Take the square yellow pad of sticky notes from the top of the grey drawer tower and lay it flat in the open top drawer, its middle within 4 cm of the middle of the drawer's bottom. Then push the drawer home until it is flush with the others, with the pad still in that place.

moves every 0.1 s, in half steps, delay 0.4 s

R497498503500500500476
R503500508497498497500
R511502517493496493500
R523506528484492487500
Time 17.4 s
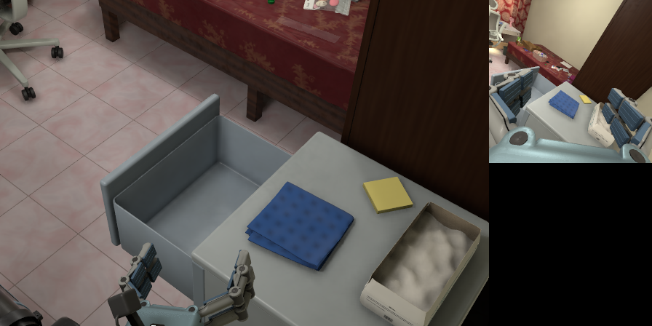C547 R500670369527509596594474476120

R534510540479488482500
R543512548473484479500
R547514552472484477500
R545512554473484476500
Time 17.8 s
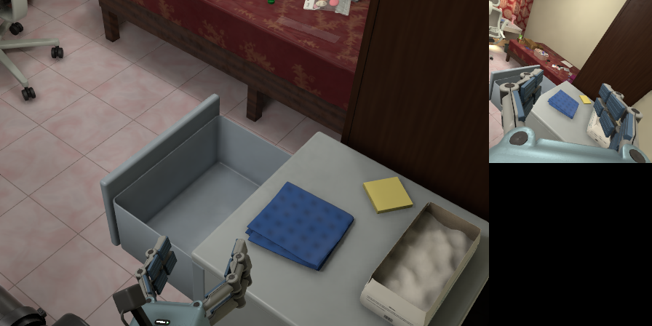C547 R502670371525511596593471479096

R547514555472484475500
R547514555472484475500
R548514554470484476500
R548514554470484476500
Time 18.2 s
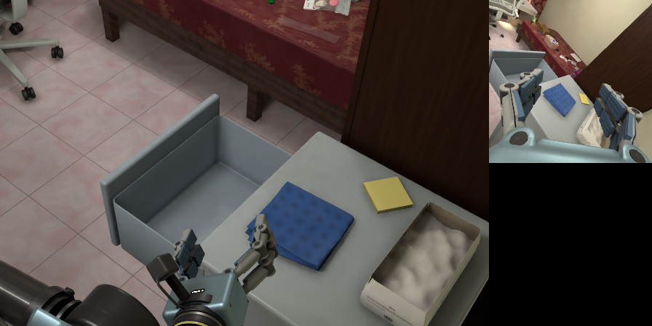C547 R510673380518525595589455495096

R548512554472484475500
R547514555472484475500
R550514555472484475500
R550514555472484475500
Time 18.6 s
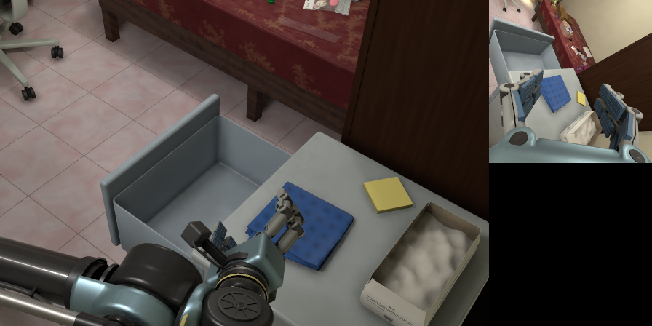C547 R520676391512541590580442516096

R550516552472484475500
R548516554472484475500
R548516554472484475500
R547516555472484475500
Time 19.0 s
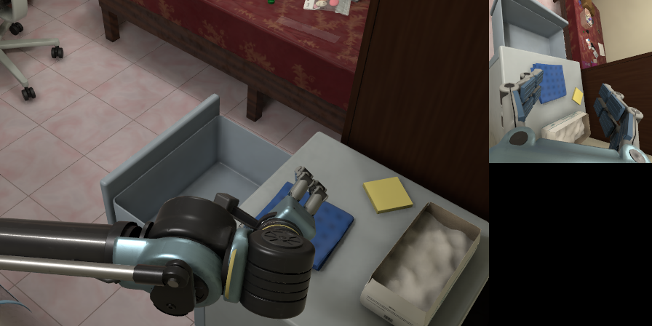C547 R530680402510556582566434537096

R548516554472484475500
R548518554472484475500
R550520552472484475500
R548522554472484475500
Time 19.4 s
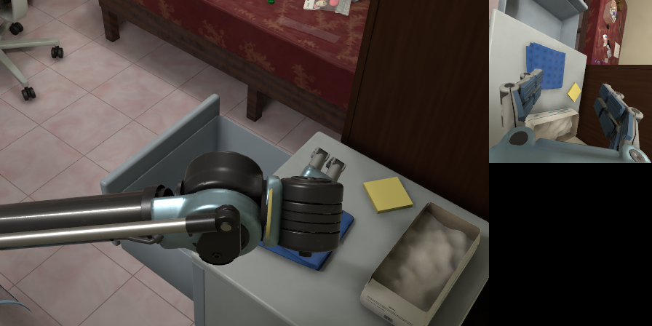C547 R539683411511568573551433554096

R548522554472484475500
R547522552472484475500
R548524551472484475500
R548526551472484475500
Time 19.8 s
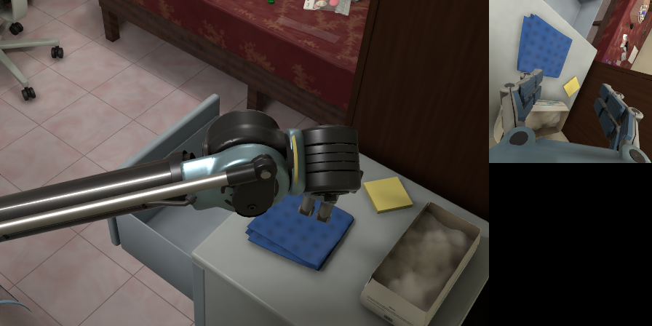C547 R550687422516580558530440574096

R547526552472484475500
R545528551472484475500
R547530549472484475500
R545532548472484475500
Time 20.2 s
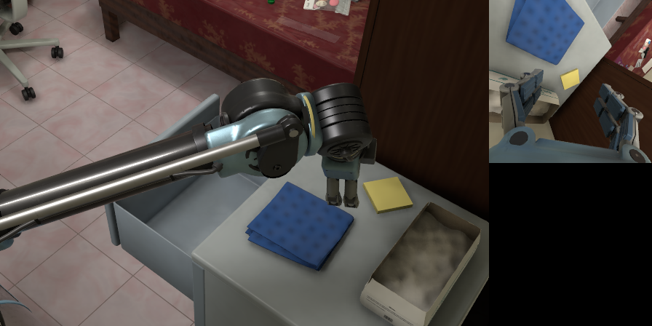C547 R560692432525586544511452587096

R544534549472484475500
R543538548472484475500
R543542545472484475500
R541548544476486479500
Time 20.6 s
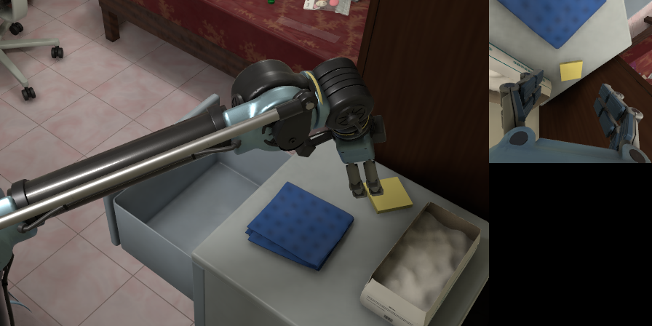C547 R569699442535589530494470595096

R541556544480488483500
R537556540487492487500
R523544528
R511526517
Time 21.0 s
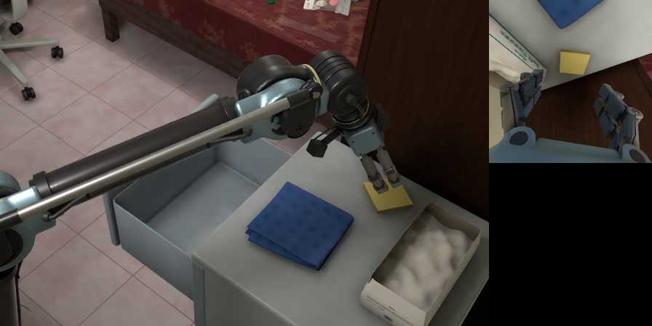C547 R578707451548586518479491597096

hold
hold
R497498500
hold
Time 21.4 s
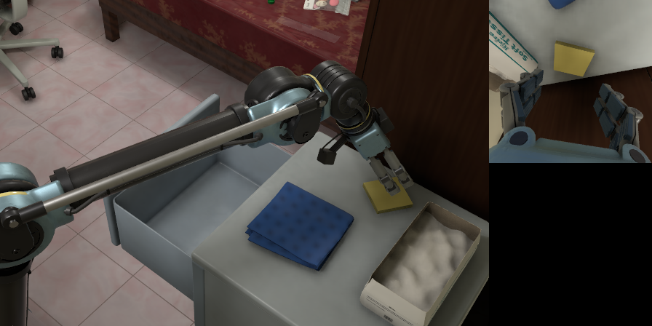C547 R585717457553584514475500597096

hold
R497498503
R496496504
hold
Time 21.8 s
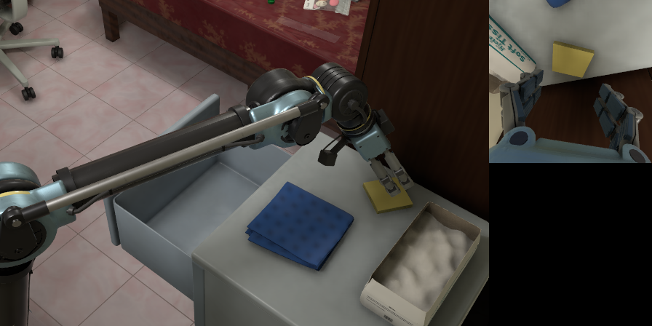C547 R585718458553584514475500597096

hold
hold
R503510500
R508522500
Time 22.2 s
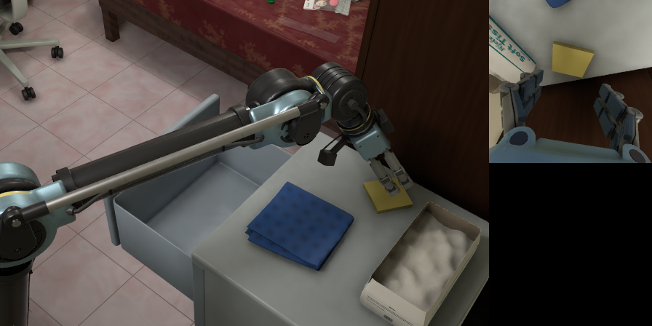C547 R585718458553584514475500597096

R516536499499500501500
R517544497
R517548497
R513544499
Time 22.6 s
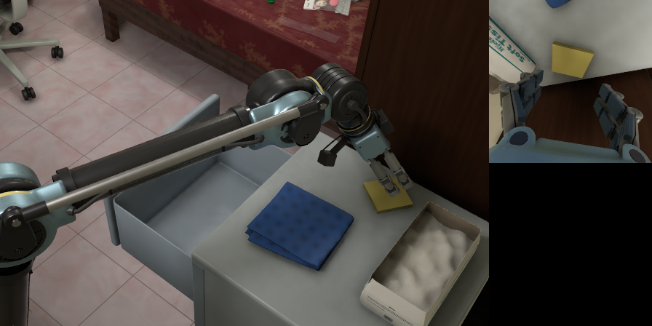C547 R586719458553584514475500597096

R508534500
R504524499
R500512500
hold
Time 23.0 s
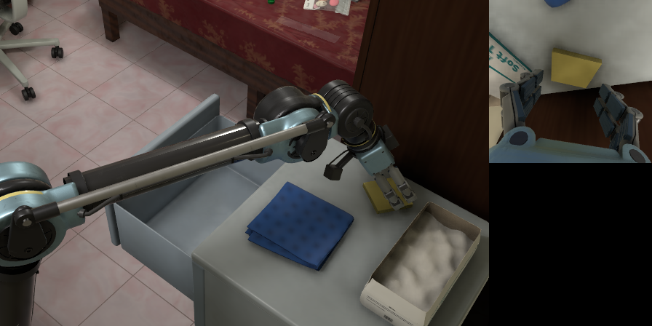C547 R589728457553584514475500597096

hold
hold
R499498501500500500465
hold
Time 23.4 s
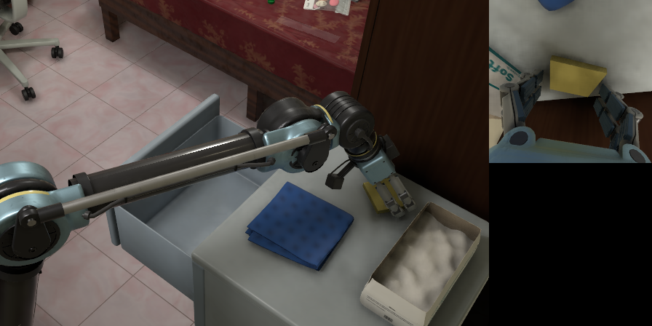C547 R590732457553584514475500597096

hold
hold
hold
hold
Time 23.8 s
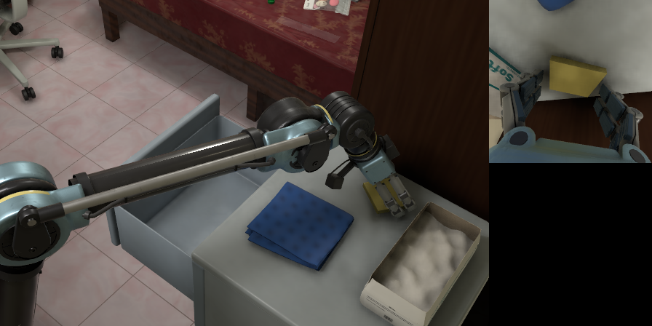C547 R590732457552584514475500597093

hold
hold
R494484503
R483466506
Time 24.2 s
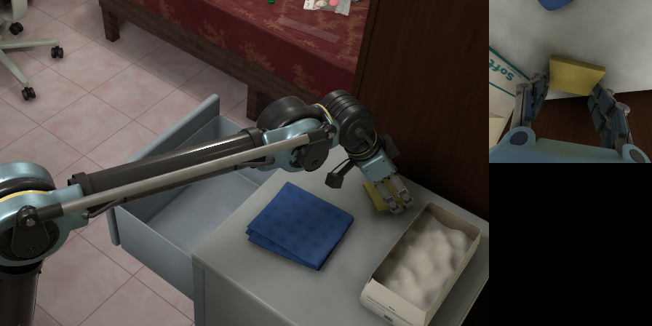C547 R590732457552584514475500597075

R458446514
R432444520
R407458529
R394478533
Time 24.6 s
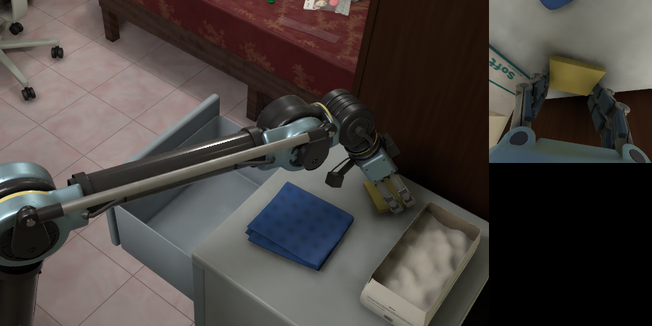C547 R590730457552584514475500597075

R387492534
R386498533
R384500534
R384500534
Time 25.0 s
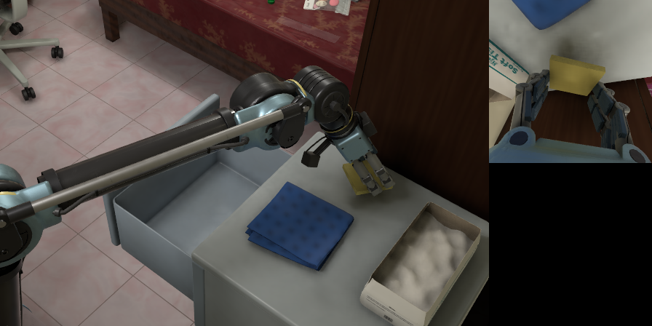C547 R576721461553584513475500597075

R384498534
R384498534
R384498534
R384500534
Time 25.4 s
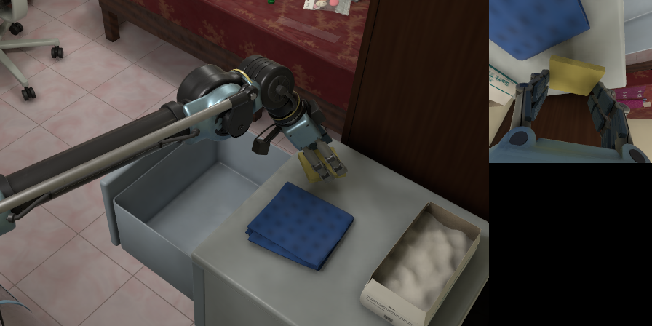C547 R553721467553584513475501597075

R386508533
R390520531
R405546527
R422574521
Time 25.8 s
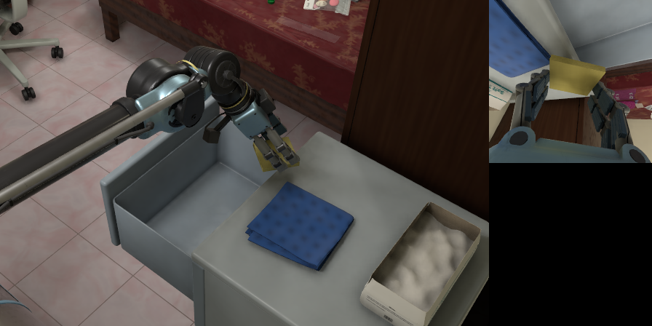C547 R530721473553584513475501597075

R449598511
R469610503
R490616496
R500616494
